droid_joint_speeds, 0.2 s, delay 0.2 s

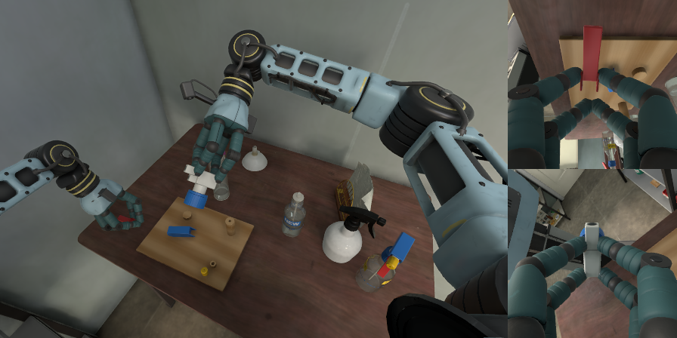R joints 86 38 -80 82 -38 95 -127, 417 -67 332, -58 59 -56, 77 18 -61, 6, tips 19 -11 130, 19 11 130, -19 13 130, -19 -13 130. L joints 79 26 -96 56 -66 78 -19, 542 125 101, -24 -36 -90, 73 -68 8, 11, tips 18 11 130, 19 -16 131, -19 -6 130, -19 5 130. Torso joints 707. Base. Head -23 47. Camera 128 -31 639, 63 -27 -73, -39 -92 0

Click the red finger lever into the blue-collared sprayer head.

[0.00, 0.00, 0.00, 0.00, 0.00, 0.00, 0.00, 1.00, 0.000, 0.000, 0.000, 0.000, 0.000, 0.000, 0.000, 0.000, 0.000, 0.000, 0.000, 0.000, 0.00, 0.00, 0.00, 0.00, 0.00, 0.00, 0.00, 1.00, 0.000, 0.000, 0.000, 0.000, 0.000, 0.000, 0.000, 0.000, 0.000, 0.000, 0.000, 0.000, 0.000, 0.000, 0.000, 0.00, 0.00, 0.00]
